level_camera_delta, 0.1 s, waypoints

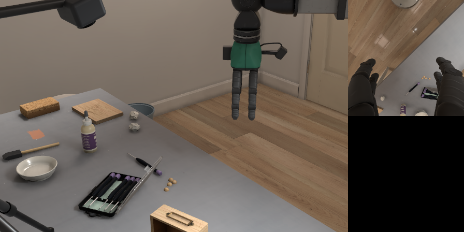R 154 465 1074, 0 100 0, -17 0 -99, 126, tips 18 -74 147, 18 74 147, -18 74 147, -18 -74 147. Camera 640, -1 42 91, 100 3 0

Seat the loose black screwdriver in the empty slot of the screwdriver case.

R500558500
